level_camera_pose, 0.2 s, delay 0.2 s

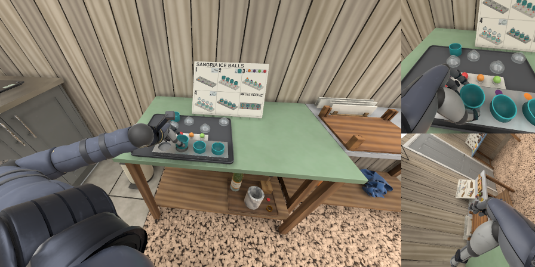R 502 20 23, 13 -7 99, 95 29 -10, 96, tips 15 -12 123, 21 106 124, 4 106 125, -13 107 122, -28 104 102. L -85 441 473, 58 79 19, 31 0 -95, 32, tips 14 -13 124, 16 -77 125, 6 -44 63, -10 -42 56, -22 -41 52. Base. Head 34 41. Camera 516, 0 65 76, 100 0 0
R626505256513493599595529490096t500500500i500500500m500500500r500500500l500500500 L479610368558579519531500405032t500500500i500500500m500500500r500500500l500500500 B500500500 E500500

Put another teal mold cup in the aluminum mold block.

L479611368558579518531500405017t501484498i502516497r501500500
